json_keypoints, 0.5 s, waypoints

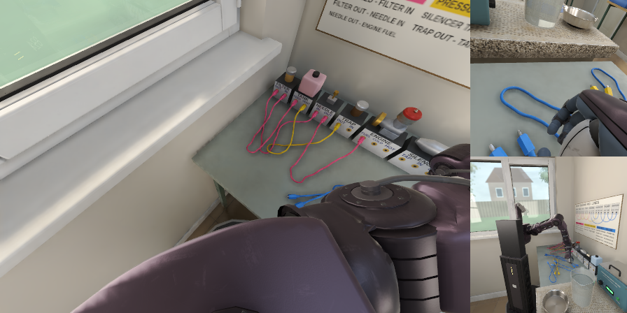R 11 -562 40, 5 -39 -92, -97 21 -14, 9, tips 14 24 90, 15 55 92, 5 36 63, -9 34 55, -18 33 50. Base. Head -19 62. Camera 110 -25 521, 44 -15 -88, -33 -94 0
{"arm": {"points": [5.9, -514.8, 149.8, 25.6, -565.2, 41.7, -2.6, -559.0, 37.7], "thumb": [14.2, 24.0, 90.1], "index": [14.7, 55.2, 91.8], "middle": [5.2, 36.2, 62.6], "ring": [-8.5, 33.9, 55.2], "little": [-18.2, 32.7, 50.1]}, "base": [0.0, 0.0, 0.000], "head": [-0.339, 1.083]}

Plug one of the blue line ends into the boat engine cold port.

{"arm": {"points": [0.9, -533.5, 107.4, 20.4, -583.9, -0.6, -7.2, -577.9, -4.7], "thumb": [14.1, 23.9, 90.1], "index": [13.9, 55.0, 91.1], "middle": [5.2, 36.2, 62.7], "little": [-18.0, 32.7, 50.2]}, "base": [-0.1, 0.0, 0.000], "head": [-0.337, 1.083]}
